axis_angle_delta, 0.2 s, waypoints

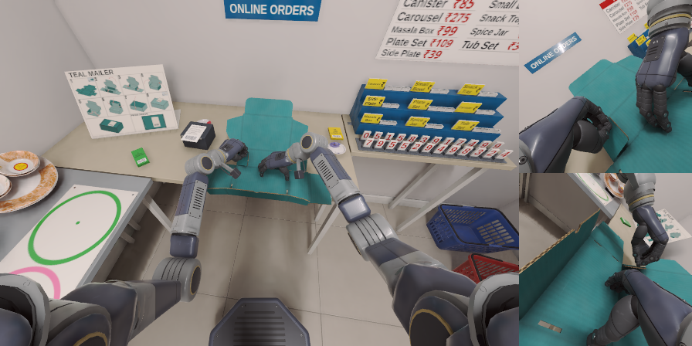R 596 -62 866, 12 -1 -99, 23 97 2, 90, tips 15 -7 124, 20 98 125, 4 98 125, -13 99 122, -28 99 105. L 657 68 918, 42 -24 -87, -76 43 -49, 0, tips 14 -50 119, 21 -56 124, 4 -56 122, -12 -56 122, -28 -58 110. Base. Head 0 50. Camera 106 0 1470, 64 0 -77, 0 -100 0

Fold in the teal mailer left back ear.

right position: -0.2 -0.3 -1.9; rotation: -0.66 0.75 0.09 1.0; gripper: 8.6; thumb: 0.0 0.4 0.1; index: 0.0 -0.1 0.1; middle: 0.0 0.0 0.0; ring: 0.0 0.0 0.0; little: 0.0 0.0 0.0
left position: -0.6 0.9 3.3; rotation: 0.25 0.44 -0.86 8.1; thumb: 0.2 -0.5 -0.3; index: 0.0 0.6 -0.2; middle: 0.0 -0.1 0.0; ring: 0.0 0.0 0.0; little: 0.0 0.0 0.0
base: 0.0 0.0 0.0
